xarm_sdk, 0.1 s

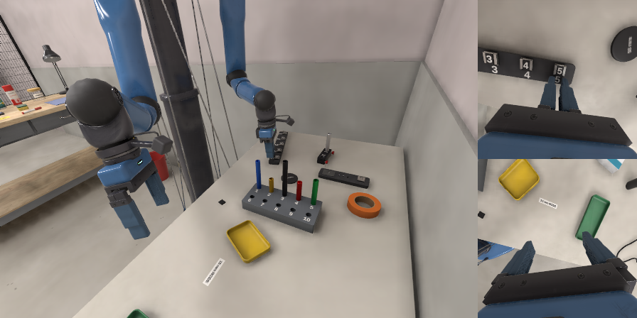R 490 -401 190, 24 2 -97, 73 -66 17, 94. L 337 123 34, 7 4 -100, 51 -86 0, 12. Base. Camera 853 -452 486, -67 53 -52, 66 75 -9
right.set_servo_cartesian([489.8, -400.9, 189.6, 169.9, -10.1, 49.9])
right.set_gripper_position(850)
left.set_servo_cartesian([336.8, 123.0, 34.3, 179.7, -4.7, 30.5])
left.set_gripper_position(111)
base.move(0.0, 0.0, 0.0)

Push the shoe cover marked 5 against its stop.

right.set_servo_cartesian([489.6, -400.9, 189.8, 169.9, -10.1, 49.9])
left.set_servo_cartesian([328.3, 120.4, 46.9, 179.2, -8.7, 30.5])
base.move(0.0, 0.2, 0.0)
